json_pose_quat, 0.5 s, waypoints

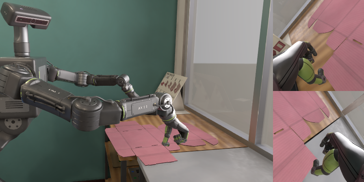R 646 -243 52, -9 -5 -99, 93 36 -10, 27, tips 17 18 107, 16 76 107, 6 44 75, -10 40 67, -21 39 59. L 589 248 60, -10 2 -99, -98 15 10, 27, tips 17 -18 107, 16 -76 107, 6 -44 75, -10 -40 66, -21 -39 59. Base. Camera 303 -1099 444, 20 96 -17, 98 -20 2
{"right": {"position": [0.646, -0.243, 0.052], "rotation": [0.024, -0.563, -0.825, 0.047], "gripper": 0.027, "thumb": [0.017, 0.018, 0.107], "index": [0.016, 0.076, 0.107], "middle": [0.006, 0.044, 0.075], "ring": [-0.010, 0.040, 0.067], "little": [-0.021, 0.039, 0.059]}, "left": {"position": [0.589, 0.248, 0.060], "rotation": [0.031, 0.650, -0.758, -0.040], "gripper": 0.027, "thumb": [0.017, -0.018, 0.107], "index": [0.016, -0.076, 0.107], "middle": [0.006, -0.044, 0.075], "ring": [-0.010, -0.040, 0.066], "little": [-0.021, -0.039, 0.059]}, "base": [0.000, 0.000, 0.000]}

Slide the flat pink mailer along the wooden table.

{"right": {"position": [0.647, -0.244, 0.050], "rotation": [0.024, -0.563, -0.825, 0.046], "middle": [0.006, 0.044, 0.074], "little": [-0.021, 0.039, 0.060]}, "left": {"position": [0.595, 0.250, 0.051], "rotation": [0.029, 0.651, -0.758, -0.039], "middle": [0.006, -0.044, 0.074], "ring": [-0.010, -0.040, 0.067]}}
